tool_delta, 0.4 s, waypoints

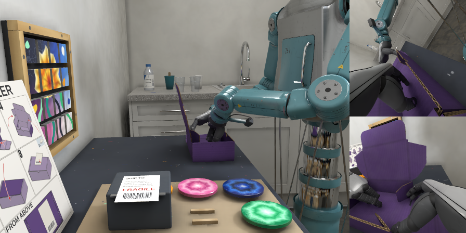R 114 294 1113, 2 66 -75, -100 1 -2, 80, tips 16 0 125, 21 94 125, 4 94 125. L 118 306 990, -29 96 2, -1 1 -100, 20, tips 12 -25 123, 14 -76 125, 6 -43 72. Base. Camera 322, 0 18 98, 100 2 0

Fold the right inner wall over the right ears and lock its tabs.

R484501461507494481501t499499500i500500500m499501500 L506505511498502501495t503500500i501507499m500500495 B500500500
